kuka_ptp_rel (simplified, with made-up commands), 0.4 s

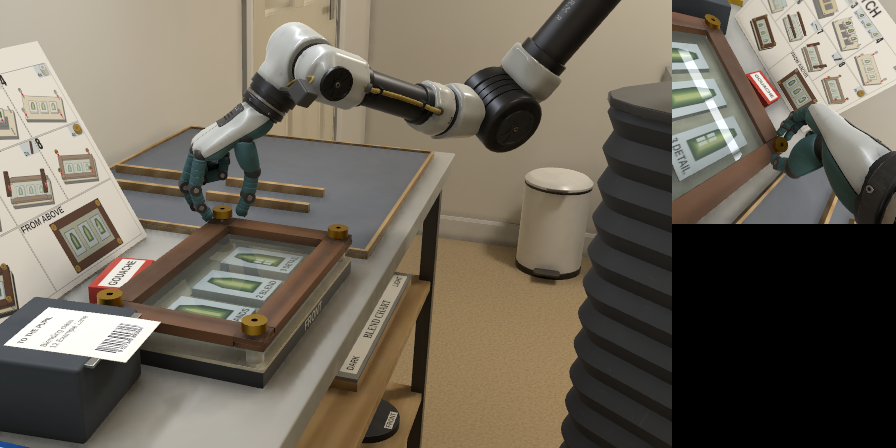R joints 19 24 90 11 -74 19, 533 -411 70, -1 -1 -100, 94 -33 -1, 31, tips 15 24 124, 24 69 125, 7 70 125, -10 41 64, -22 40 57. Torso joints 389. Base. Camera 988 506 434, -53 -77 -35, -83 56 3

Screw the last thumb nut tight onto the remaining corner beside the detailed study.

PTP_REL {A1 6.00, A2 8.36, A3 -9.33, A4 34.50, A5 -3.08, A6 -45.80}
GRIP(31.6)
SET_ring({ring_x 0.0, ring_y -0.9, ring_z 1.5})
